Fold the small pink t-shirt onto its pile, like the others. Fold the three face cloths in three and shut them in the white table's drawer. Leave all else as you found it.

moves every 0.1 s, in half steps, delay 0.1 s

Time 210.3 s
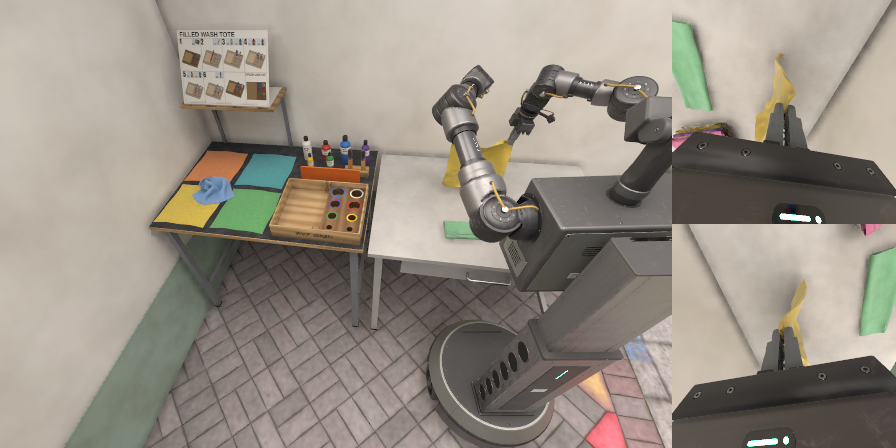C548 R670703539489599511486510401004e712628479 L619703545513599507512491599004e585629483

R503474512 L502472511
R502482508 L500482507
L500492504501498502500
hold
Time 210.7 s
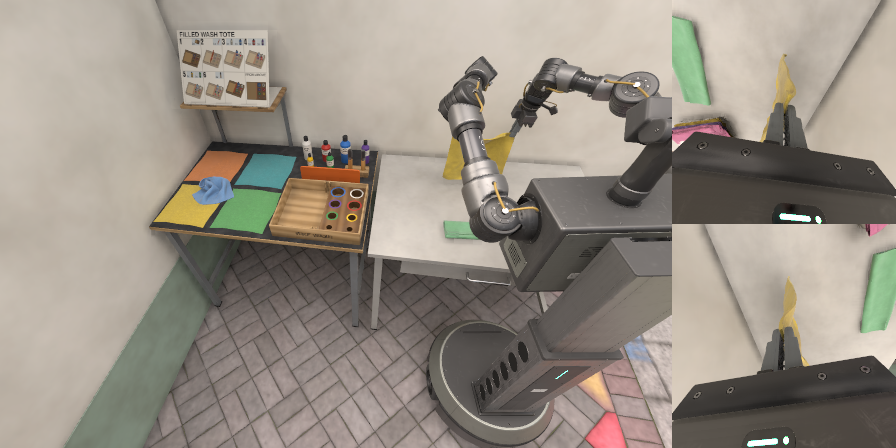C548 R670698541489599512488511401004e710626478 L620698547514599508511490599004e589627482

R500500500
hold
hold
hold
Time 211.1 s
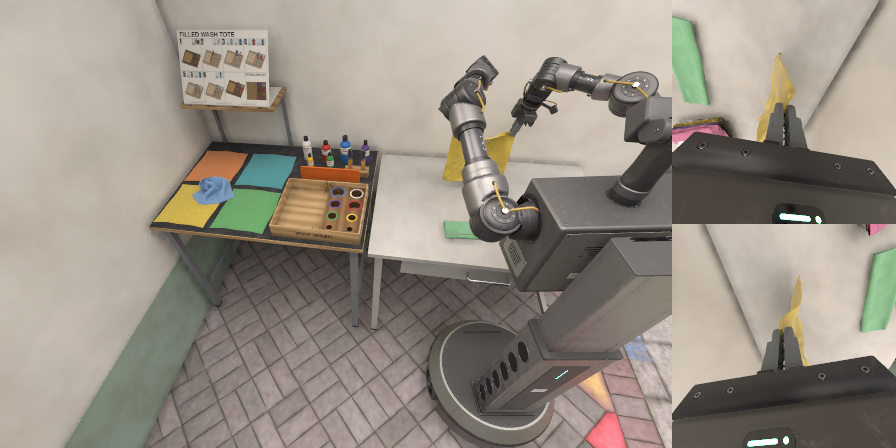C548 R670697541489599512487511401004e710626478 L620698547513599509511490599004e589627482

hold
hold
hold
L500498500
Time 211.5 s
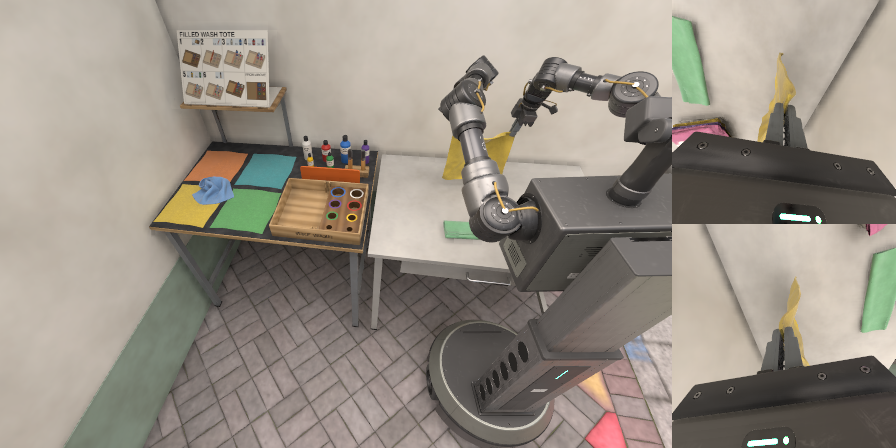C548 R670698542489599512487511401004e710626478 L620698547513599509511490599004e589627482

hold
R500500500 L500500500
R501506502 L501506502502500499500
R502514503502500499500 L502514503
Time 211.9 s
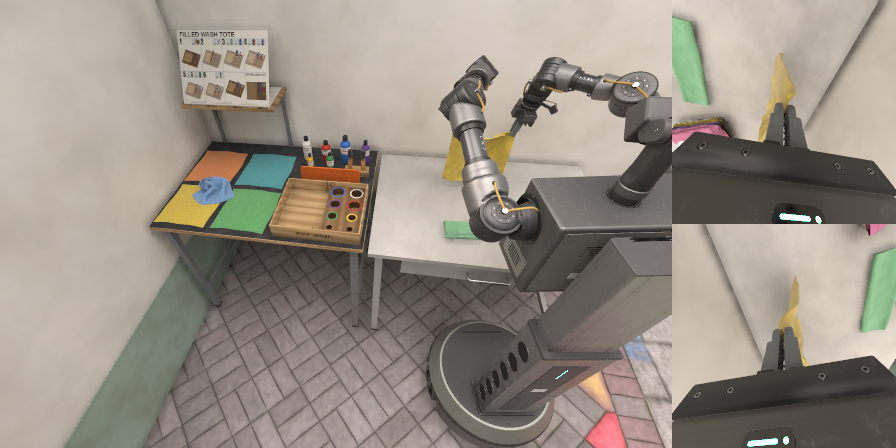C548 R670698542489599512487511401004e709627478 L620698547513599509511490599004e589627482

R503522505503500498500 L502522508503500498500
R503528505504500500500 L505528509504500500500
R503534505504500500500 L504532507504500500500
R502534503 L504534502
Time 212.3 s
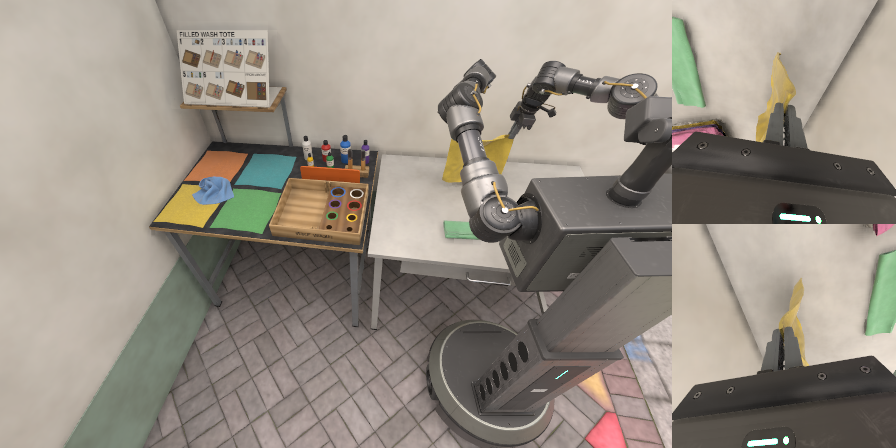C548 R670703543490598514487513402004e712629480 L620703549513599511511488599004e587631483

R500532496 L500532496e477512500
R497532483 L497532483502500499500e464508498
R495532468 L493534469e449508496
R493534457 L493534457
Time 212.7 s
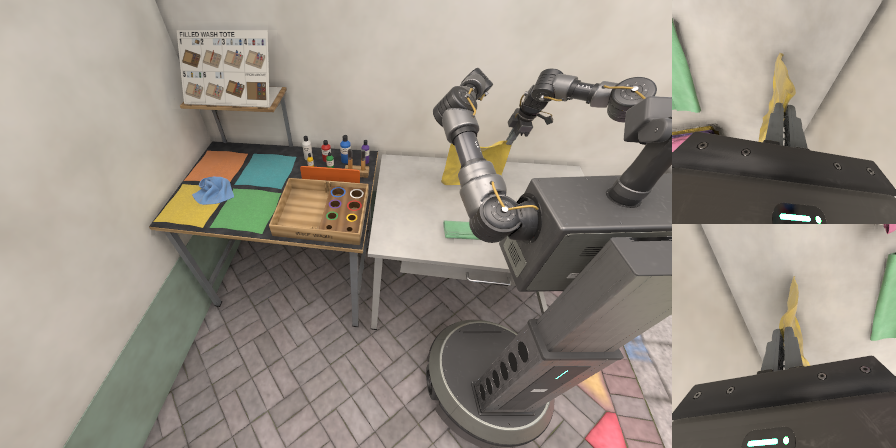C548 R670710541490598515487514402004e716632481 L620710547514598512511487598004e580633483

R492534451 L495534452
R494536450 L493534453
R495538452 L493538453
R494540455 L493540453
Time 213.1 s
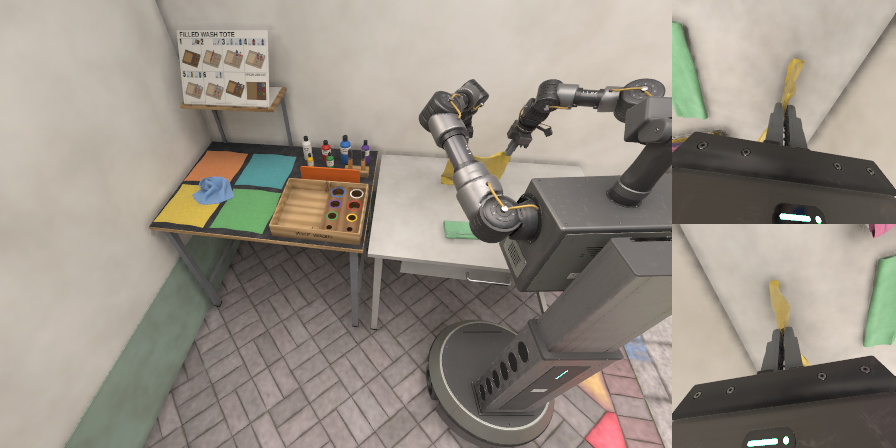C548 R669717531490598515487514402004e723635483 L619717537514598512511486598004e570636482

R493540453 L492542451497500499500
R492542451498500501500 L492542451
R493544449496500500500 L494542450497500499500
R494542450e505518504 L494542450496500500500
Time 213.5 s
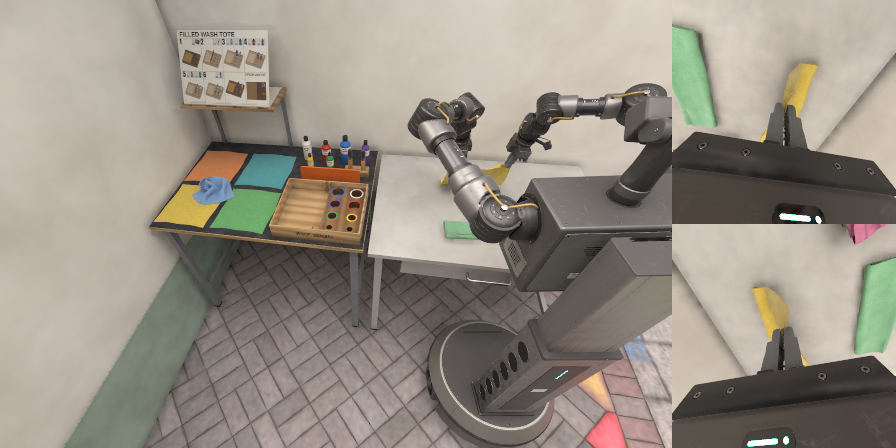C548 R667726521490598515487513402004e727640484 L617726527514598511512487599004e562641481

R493542449497498499500 L493542449
R492540451498498501500 L492540451
R492542451 L491540450498498501500e478518494
R492542451497500499500 L491542450e484518496
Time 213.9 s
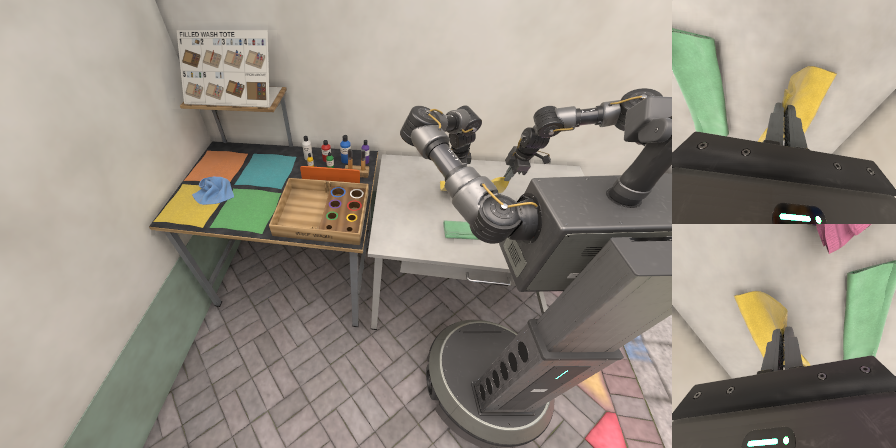C548 R666735511489599513487511401004e728645485 L616735517514599509512489599004e557646480

R494540450497500499500 L492540451497500499500
R494538450 L492540451497500499500
R493536453498498501500 L493538453497500499500
R493534453 L494532455
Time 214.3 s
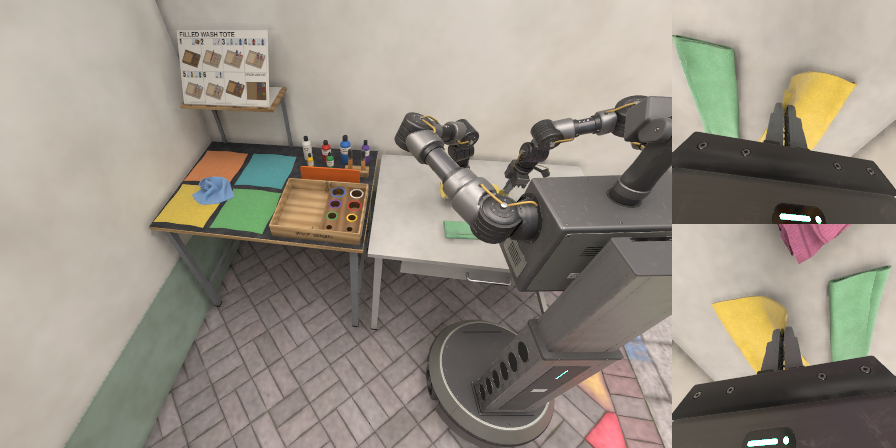C548 R664743501489599512487510401004e727651485 L614743507513599508511491599004e553651479

R493532453 L493530453498500501500
R492530451497500499500 L492530451497500502500
R493528453 L493528453
R493524457498498501500e494516501 L495524456
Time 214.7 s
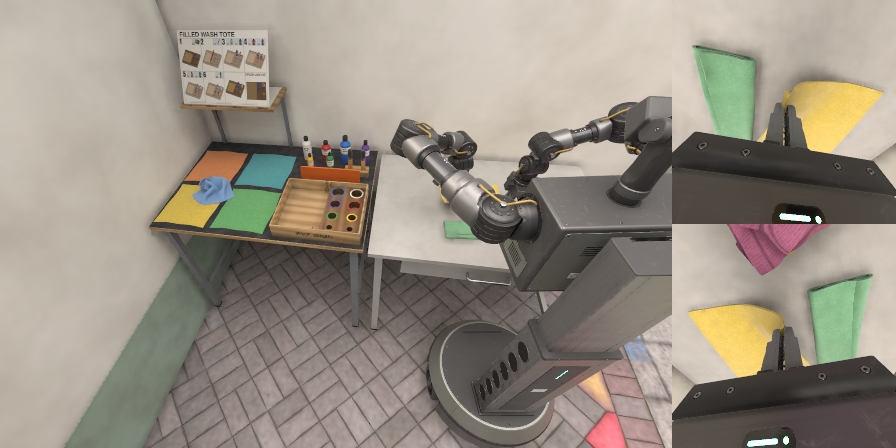C548 R663750491489599510487509401004e725656486 L613750497513599506512492599004e550655478

R496518465498498501500e491508501 L496518465497500499500
R497512476 L497512476
L498506489
hold
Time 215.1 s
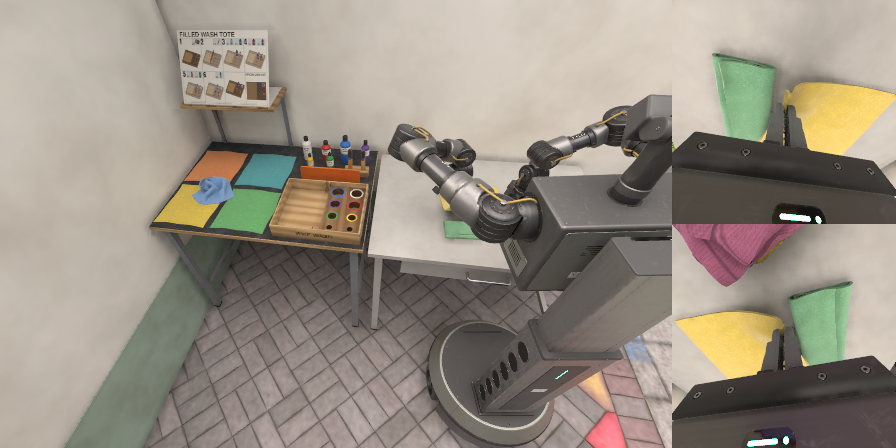C548 R662753484489599509487508401004e723658486 L612753491513599505512493599004e549657477

R500500500
hold
hold
R500498504496500500500 L500498504498500501500
R500498512494500501500 L500498512494500501500
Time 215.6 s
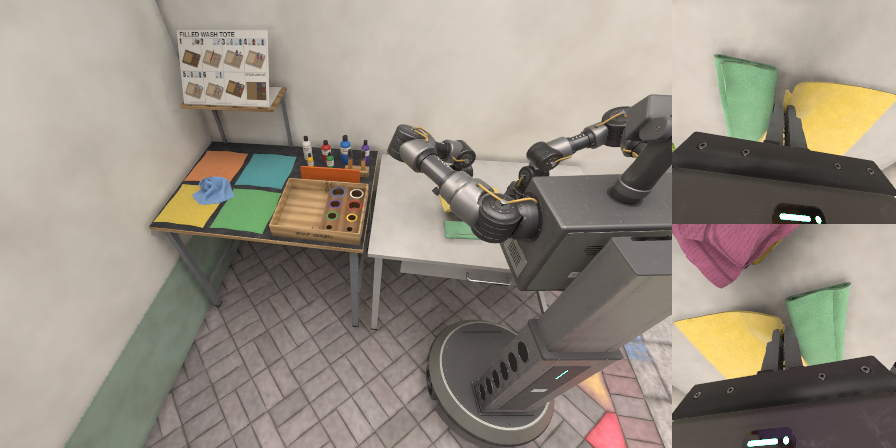C548 R662754484489599509487508401004e724658486 L612753491513599505512494599004e549657478

R502496520489500502500 L502496522489502502500
R503496524485500502500 L503496528487502501500
R504496526483502503500 L504496530485502502500
R504496526483502503500 L504496530483502503500
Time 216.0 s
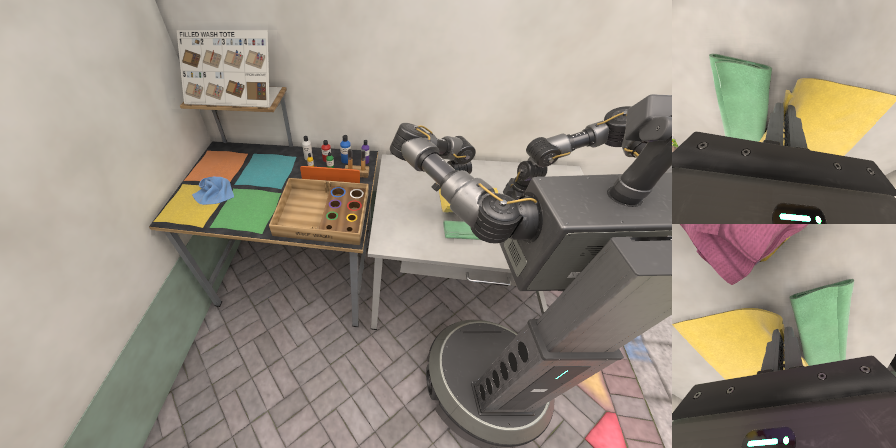C548 R662753489488599501486499401004e726658486 L612753495512599497513501599004e553657479

R505498527485500502500 L504498530485502502500
R505502527485498502500 L505502527485502502500
R504506526485498502500 L505506527486500504500
R502508527486500504500 L502508527486500504500
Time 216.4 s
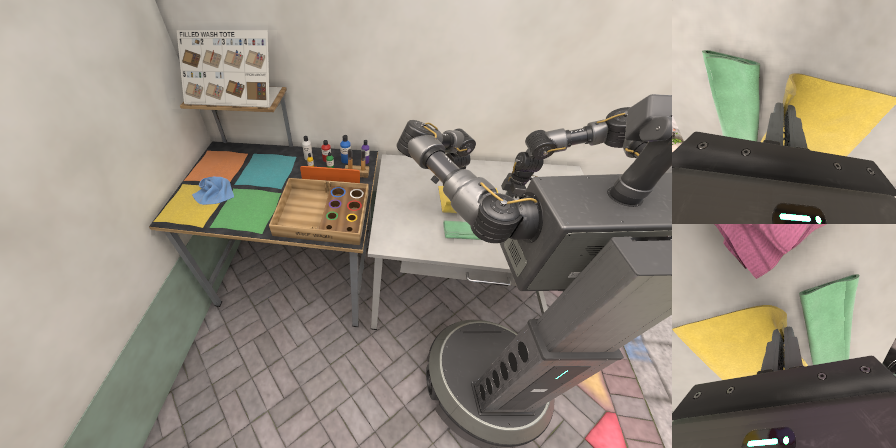C548 R663753494486599490487488402004e726659486 L613753501510598486515512598004e560657483

R504510526486500504500 L503510524486502504500
R505512525485498502500 L504512523485502502500
R505514520487498501500 L503514521485500502500
R502516520487500501500 L502514520488500503500
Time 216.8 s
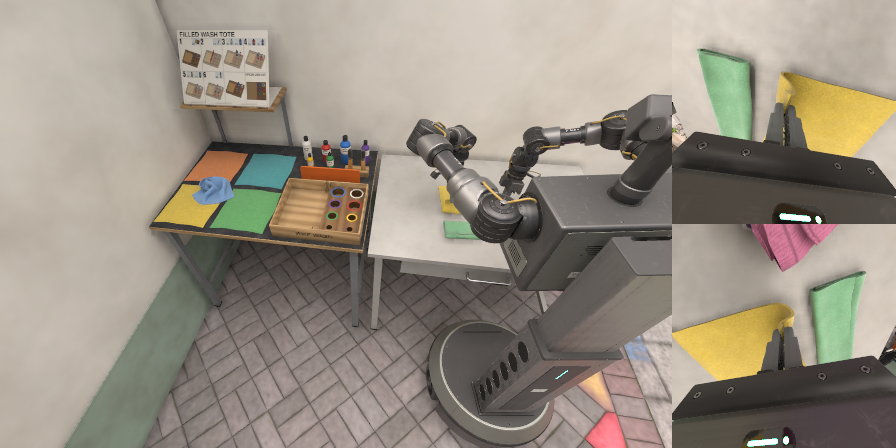C548 R664755500485597479488477403004e723662486 L614755507509597476515523596004e570659486

R503516517488500503500 L501516518488502503500
R502518515488500503500 L502518515488502503500
R503518512489500502500 L503520512489500502500
R502518511491500501500 L502518511492500502500
